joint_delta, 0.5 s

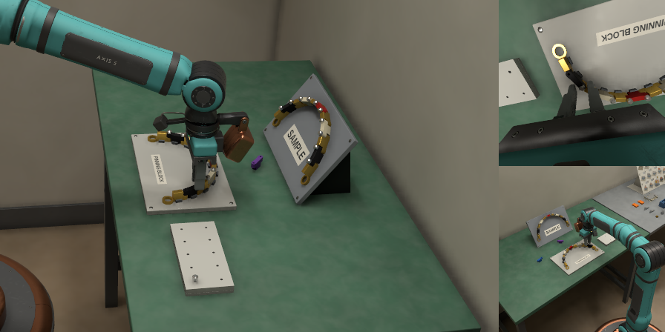R joints -3 -2 108 0 73 -13, 628 29 47, 0 0 -100, -28 96 0, 21. Camera 738 -1435 1027, 0 84 -54, 99 6 9

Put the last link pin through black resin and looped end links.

R506497485500518494502
